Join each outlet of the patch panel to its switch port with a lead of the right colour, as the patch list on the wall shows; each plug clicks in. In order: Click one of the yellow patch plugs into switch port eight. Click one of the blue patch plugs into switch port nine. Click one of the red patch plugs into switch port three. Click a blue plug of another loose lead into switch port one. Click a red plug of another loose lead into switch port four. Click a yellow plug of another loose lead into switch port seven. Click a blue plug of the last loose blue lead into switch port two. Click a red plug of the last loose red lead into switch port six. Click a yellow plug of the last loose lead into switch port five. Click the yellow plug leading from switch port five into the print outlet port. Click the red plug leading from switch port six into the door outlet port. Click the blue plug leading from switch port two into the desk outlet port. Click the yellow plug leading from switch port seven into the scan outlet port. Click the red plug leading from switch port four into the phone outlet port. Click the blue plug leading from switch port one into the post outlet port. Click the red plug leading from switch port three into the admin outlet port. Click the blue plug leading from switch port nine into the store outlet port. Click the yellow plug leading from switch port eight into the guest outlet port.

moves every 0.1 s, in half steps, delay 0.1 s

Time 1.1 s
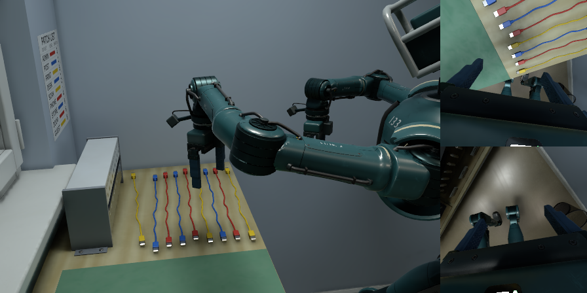C519 R570625572500600500547500588110e628580617 L490608506500600500547500588110e514564435

hold
R500498500 L500498500
R500490500e500490500 L500490500e500490500
R500480500e500478500 L500480500e500478500
R500470500e500470500 L500470500e500470500
R500462500e500464500 L500462500e500464500
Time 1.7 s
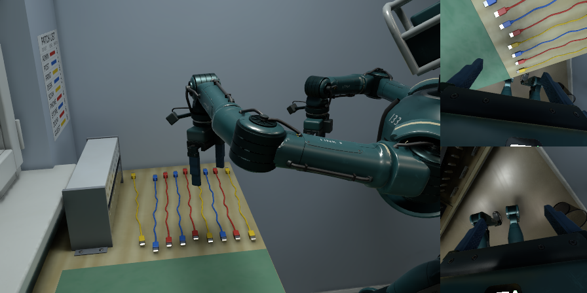C519 R569623572500600500547500588110e628577617 L490607506500600500547500588110e514562435

R500454500e500458500 L500454500e500458500
R500446500e500452500 L500446500e501452503
R500454500e500458500 L500454500e500458500
R500460500e500460500 L500460500e500458500
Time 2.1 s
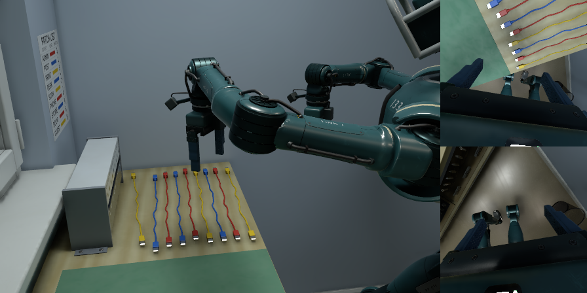C519 R570612572500600500547500588110e628568617 L490596506500600500547500588110e514553435

R500460500e500458500 L500462500e500458500
R500458500e500458500 L500458500e500458500
R500458500e500458500 L500456500e500458500
R500460500e500458500 L500460500e500458500
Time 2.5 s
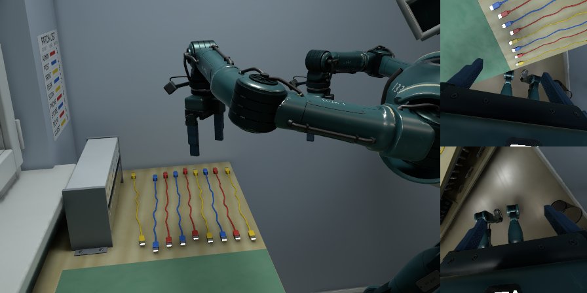C519 R570603572500600500547500588110e628559617 L490587506500600500547500588110e514544435

R500458500e500458500 L500458500e500460500
R500460500e500460500 L500460500e500460500
R500462500e500460500 L500462500e500460500
R500460500e500460500 L500460500e500460500
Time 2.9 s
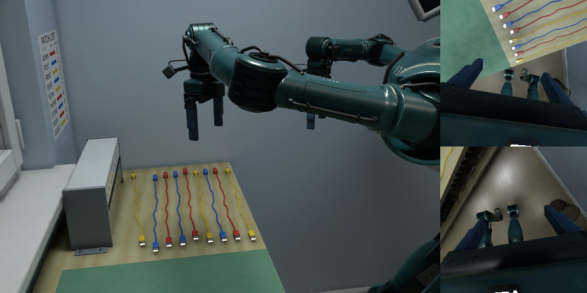C519 R570594572500600500547500588110e628550617 L490578506500600500547500588110e514535435

R500460500e500460500 L500460500e500460500
R500460500e500460500 L500460500e500460500
R500462500e500462500 L500462500e500462500
R500462500e500462500 L500460500e500462500
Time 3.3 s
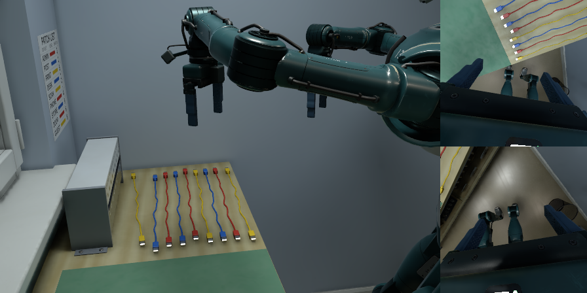C519 R570587572500600500547500588110e628542617 L490570506500600500547500588110e514526435

R500460500e500462500 L500460500e500462500
R500460500e500462500 L500462500e500462500
R500464500e500462500 L500464500e500462500
R500466500e500462500 L500464500e500462500
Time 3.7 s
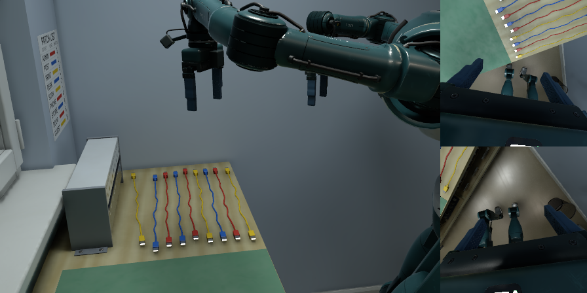C519 R570578572500600500547500588110e628533617 L490562506500600500547500588110e514518435

R500464500e500462500 L500464500e500462500
R500462500e500462500 L500464500e500462500
R500464500e500464500 L500466500e498464499
R500472500e502464501 L500472500e499464497
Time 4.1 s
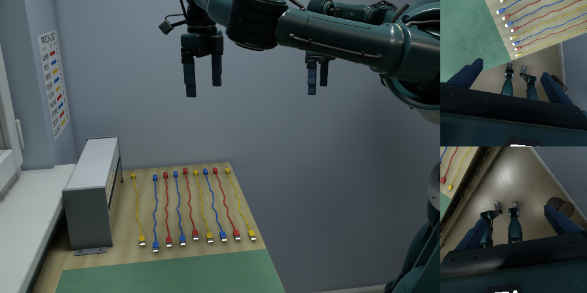C519 R570569572500600500547500588110e628525617 L490553506500600500547500588110e514510435

R500482500e502474501 L500480500e499474497
hold
L500498500
R500498500
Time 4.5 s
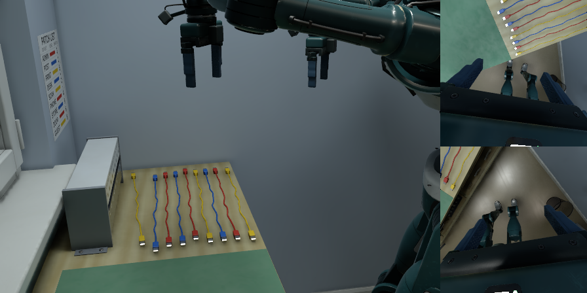C519 R570565572500600500547500588110e628520617 L490549506500600500547500588110e514505435

hold
hold
hold
B500499503
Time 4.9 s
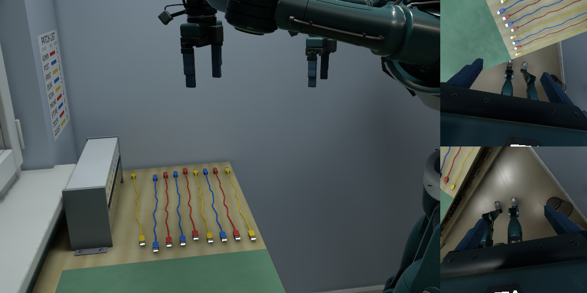C519 R570565572500600500547500588110e628520617 L490549506500600500547500588110e514505435

B501498509
B502496518
B503495526
B503493533
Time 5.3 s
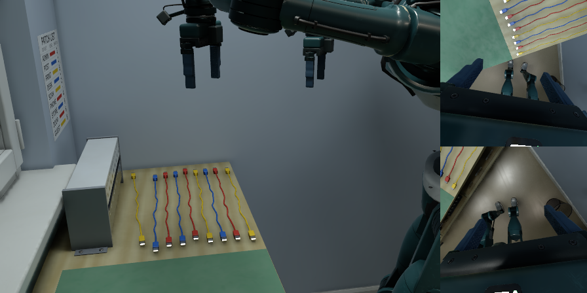C519 R566565571500600500544500590110e624520618 L489549502500600500543500590110e515505433

B504491540
B505490548
B506489555
B506487560
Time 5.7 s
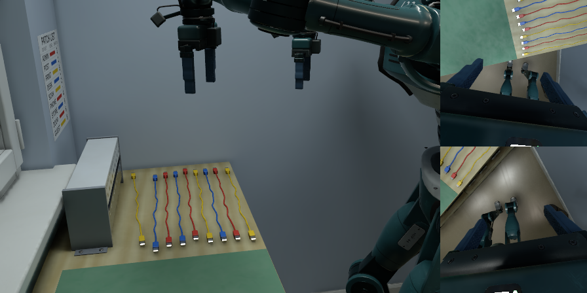C519 R558565567500600500534500594110e609520621 L488548491499600500533500594110e522505424

B507486565
B508485570
B508484574
B508484578
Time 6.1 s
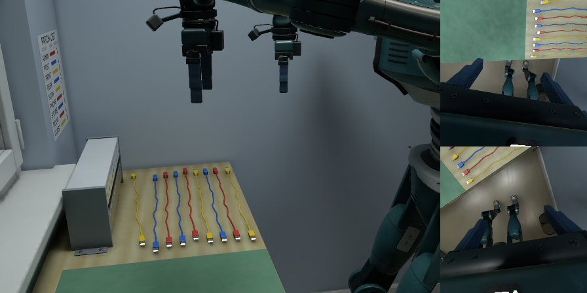C519 R541565558500600500513500599110e583520621 L490548468499600500512500599110e535505411

B509484581
B509483582
B509482583
B509482584
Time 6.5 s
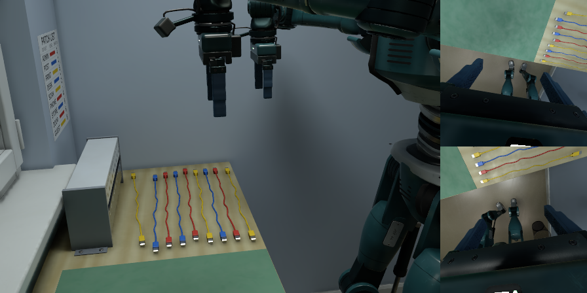C519 R525565543500600500488500599110e551520615 L498549443499600500487500599110e555505400

B509483584
B509483582
B509483579
B509484577
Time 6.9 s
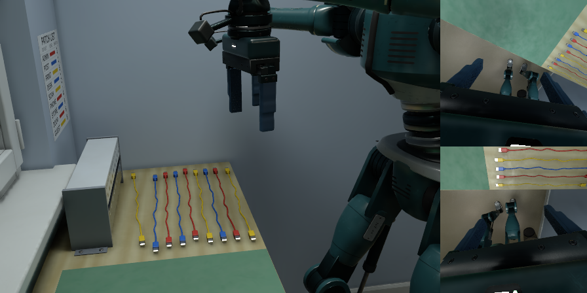C519 R515565526500600500467500594110e520520600 L510549423499600500466500594110e578505393

B508485573
B507486569
B507486564
B506487559
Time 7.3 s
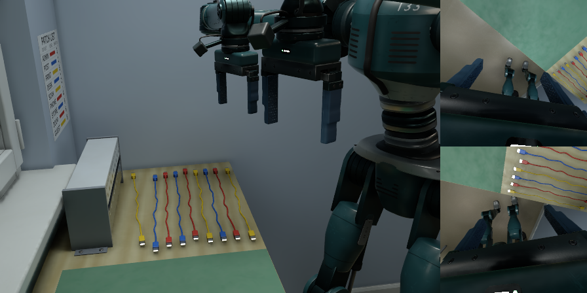C519 R508565508500600500447500585110e497520581 L526549406499600500446500584110e599505392

B506489553
B505491546
B504492539
B503493532
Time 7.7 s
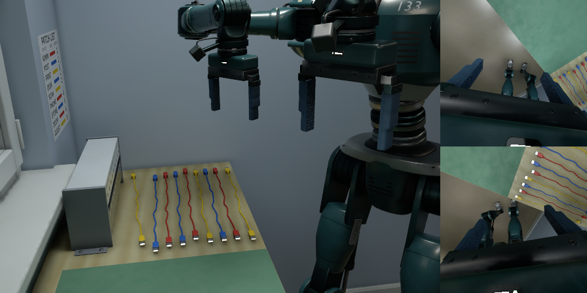C519 R505565492500600500433500574110e483520564 L541549396499600500432500573110e614505394

B502495524
B501496516
B501498508
hold
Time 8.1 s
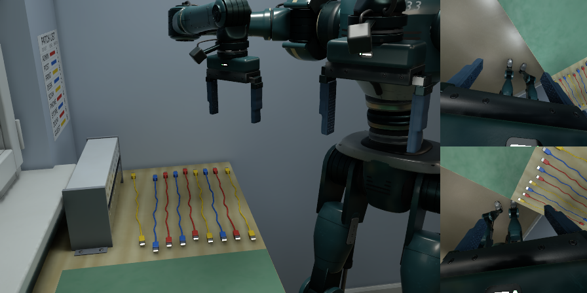C519 R505565487500600500428500569110e477520556 L547549393500600500427500569110e622505396

hold
hold
hold
hold
R505502498499502497500
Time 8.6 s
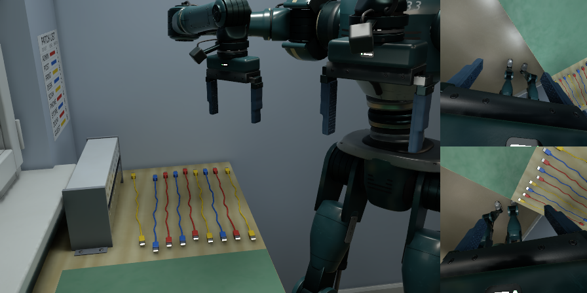C519 R505565487500600500428500569110e477520555 L547548393500600500427500569110e622505396

R511506493498504493500
R519510488498506487500
R527514484496508482500
R534516480495512477500
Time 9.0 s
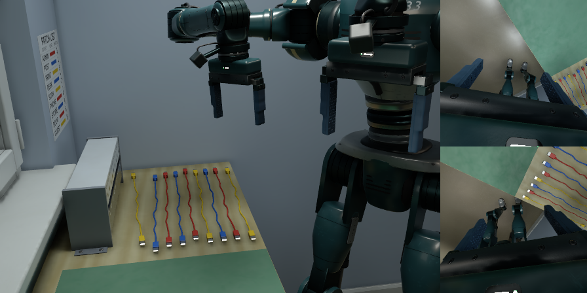C519 R508566485507600499430506572110e477521555 L547548393500600500427500569110e622505396

R543516475494516470500
R550514471493520466500e501532496
R556514467495524460500e501540496
R560510462495528454500e503538491
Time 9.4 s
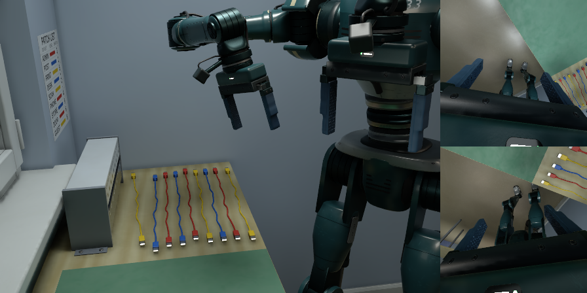C519 R518569479529595492444524579110e477526554 L547548392500600500427500569110e622504396

R565504455496532450500e503546497
R567490449497538444500
R564478444499546436500
R556462437502552429500
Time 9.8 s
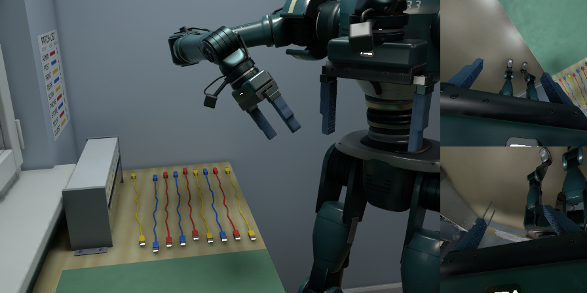C519 R530570471556581480473540588110e478535552 L547548392500600500427500569110e622504396

R545444433504554423500e512552508
R526428431506556417500e514554514
R504416434509558414500e515546518
R480406436512560411500e516540521
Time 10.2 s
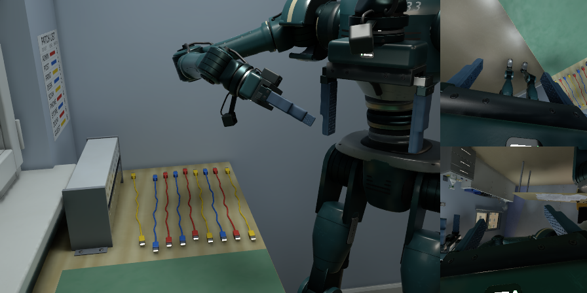C519 R539556454579536450540532586110e480546554 L547549392500600500427500569110e622505396

R455402442514558407500
R429404449516556402500
R405414458517554398500
R385428470518552394500
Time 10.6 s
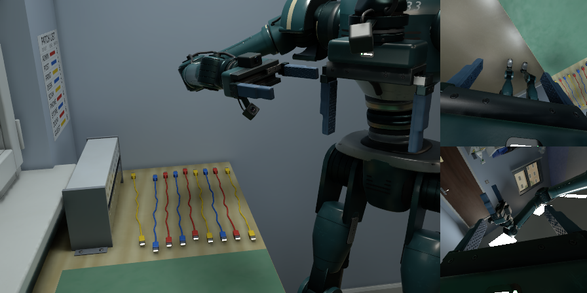C519 R528536443560493420577479560110e483553558 L547548392500600500427500569110e622505396

R370448484517550391500
R360470500515548386500
R355494515512546381500
R355518532509544378500
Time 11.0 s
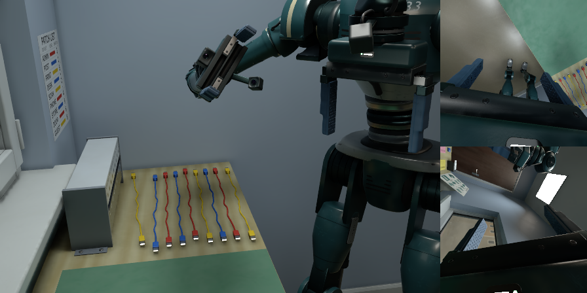C519 R499527440511473404548417529110e488560564 L547548392500600500427500569110e622505396

R366540548504540385500
R388552560499536396500
R408558569494534409500e558558527
R422564578493532419500e567558528
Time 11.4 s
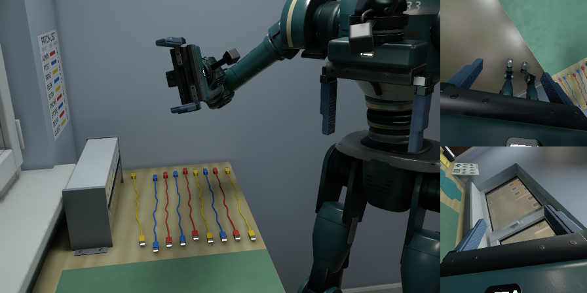C519 R475534449469484406484404522110e496569571 L547548392500600500427500569110e622505396

R433570587492530425500e570552531
R441574596492532432500e571544533
R450576601493532436500e571536533
R458580606494532439500e572528536
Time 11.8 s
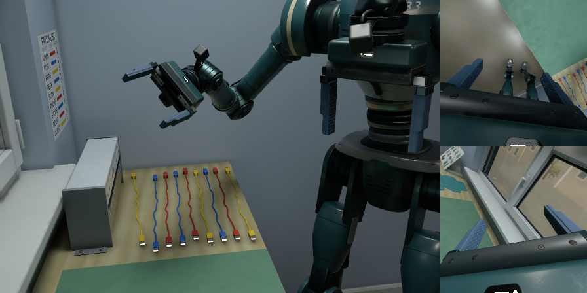C519 R460549468445504417441428536110e510580578 L547549392500600500427500569110e622505396

R470580608495532443500e572522536
R480576612497532448500e570516535
R490572613498530451500e568510537
R498566609499530455500
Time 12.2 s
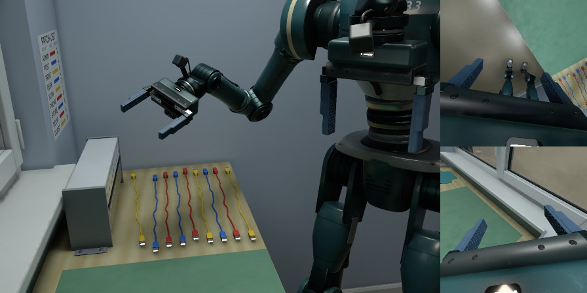C519 R453568494434531432425463556110e525584587 L547549392500600500427500569110e622505396

R505560606499530460500
R511552601499528466500
R513544596501526468500
R516536588501522473500
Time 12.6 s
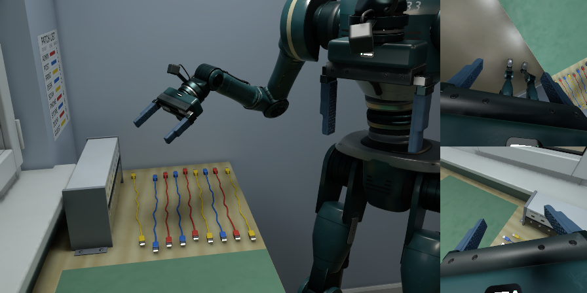C519 R455579513433548444430484569110e539584594 L547548392500600500427500569110e622505396

R519530579502520475500
R520526569503518480500
R517520559503516484500
R514514550503514486500
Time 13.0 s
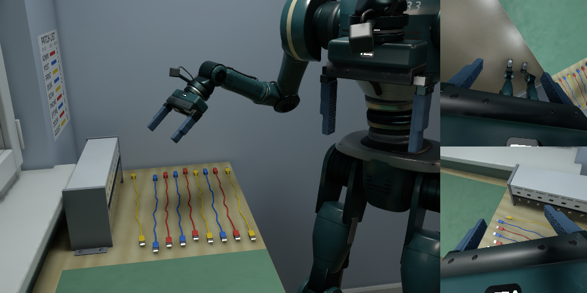C519 R459586531436561454439496579110e549581600 L547548392500600500427500569110e622505396

R514510539502512488500e519488513
R512508527501508492500e513488511
R507506517501504496500
R502502507501502498500
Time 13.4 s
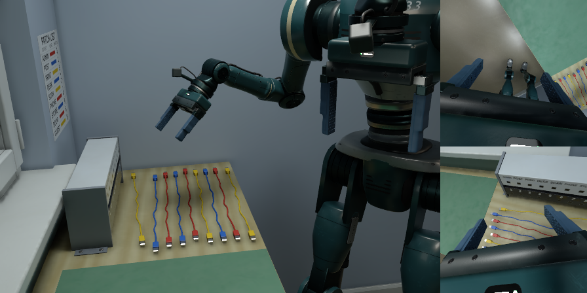C519 R462589539438568460446500584110e553579602 L547548393500600500427500569110e622505396

hold
hold
R499504502500500500460
R494532511500504500460
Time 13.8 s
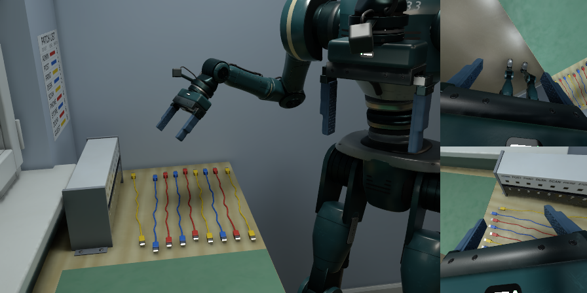C519 R462589540438568461447500585110e554579603 L547549392500600500427500569110e622505396

R490562522500508500460
R486584529500512500460
R483592536501514498460
R472574556503514499460
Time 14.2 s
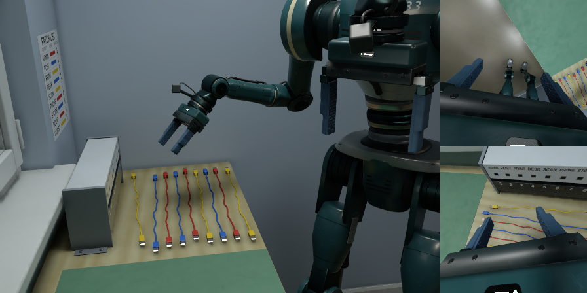C519 R459603545436568465453500588077e559581600 L547548392500600500427500569110e622505396

R461546575502514501460
R456532588500514500460
R452530593501514498460
R453536592501514498462
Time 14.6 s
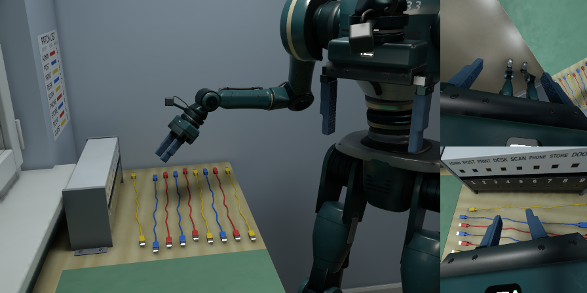C519 R450614562433569472462500592041e560581600 L547548392500600500427500569110e622505396

R454544588500514500500
R455550586500514500500
R455550586503514499500
R457550585503514499500
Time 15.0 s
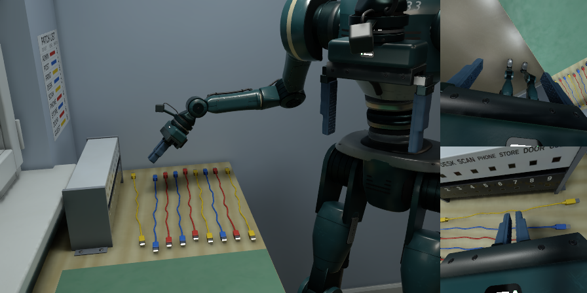C519 R440623581431569479472500596005e554579603 L547548392500600500427500569110e622505396

R457550585500514500500
R457550585500514500500
R459548581501514498500
R467540563501512498500
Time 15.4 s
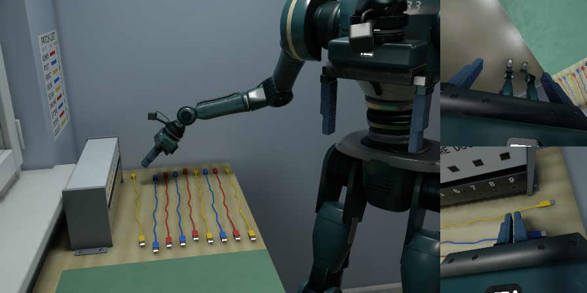C519 R432633597429569486480500598005e544578603 L547548392500600500427500569110e622505396

R478528543
R489514524502504501500
hold
hold
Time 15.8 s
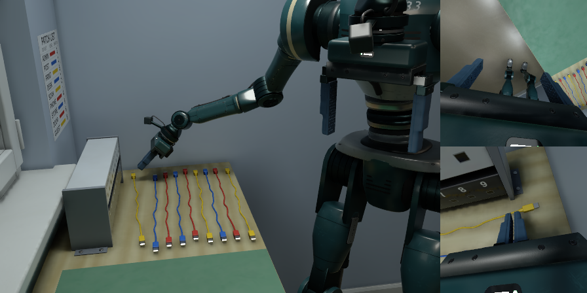C519 R426639608429570490486500599005e537577601 L547548392500600500427500569110e622505396

hold
R484516497
R469530491
R465530490
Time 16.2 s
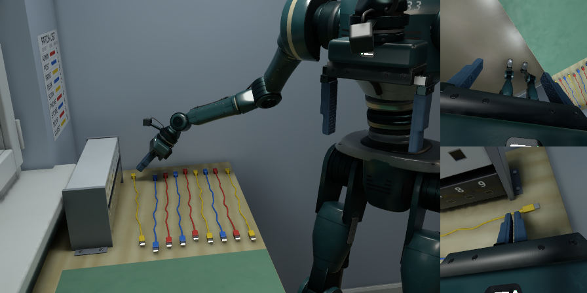C519 R424641607429570491487500599005e535578600 L547548393500600500427500569110e622505396

R471526492
R476522496
R480520497500498500500
R482520496
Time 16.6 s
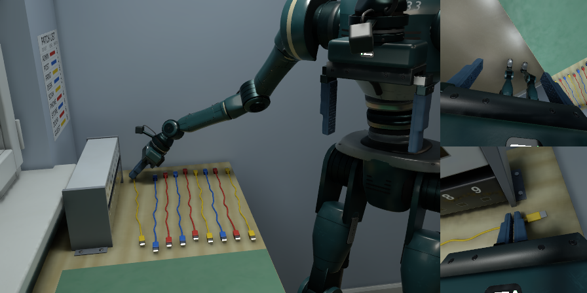C519 R418646606429570491487500599005e526579594 L547548392500600500427500569110e622505396

R489516496
R514510503
R542504508
R554502510
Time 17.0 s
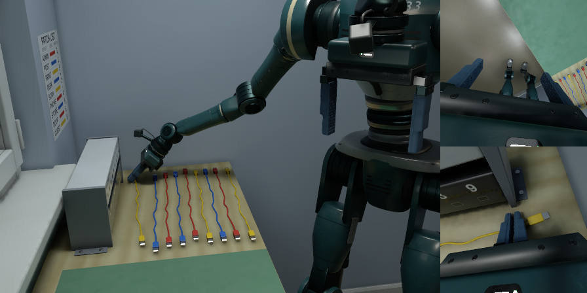C519 R418649606429569490486500599005e522579591 L547549392500600500427500569110e622505396

R550498509
R528476506
R504450501500502500500
R500442500
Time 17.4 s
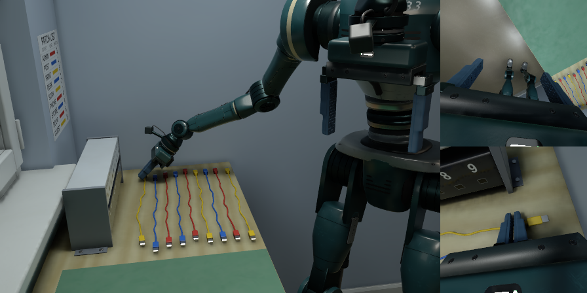C519 R426645607429570490486500599005e533580597 L547548393500600500427500569110e622505396

R506450502
R508472503
hold
hold
